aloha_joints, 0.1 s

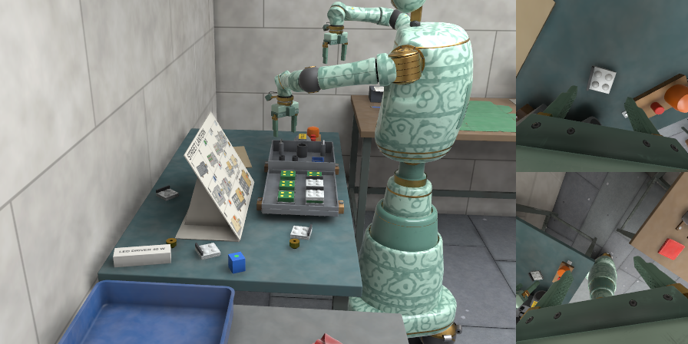R joints 127 71 -113 105 -117 116 -156, 420 -398 309, 1 0 -100, -50 -87 -1, 110. L joints 83 7 -99 64 111 -91 54, 520 24 80, -1 0 -100, -53 -85 0, 86. Torso joints 397. Base. Camera -112 2054 792, 32 -86 -39, -94 -35 0
[1.451, 0.115, -1.723, 1.123, 1.946, -1.593, 0.947, 0.78, 2.214, 1.244, -1.965, 1.838, -2.047, 2.032, -2.730, 1.00, 0.397, 0.000, 0.000, 0.000]

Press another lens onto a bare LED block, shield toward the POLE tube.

[1.401, 0.081, -1.713, 1.036, 1.893, -1.553, 0.835, 0.78, 2.214, 1.244, -1.965, 1.838, -2.047, 2.032, -2.729, 1.00, 0.397, 0.000, 0.000, 0.000]
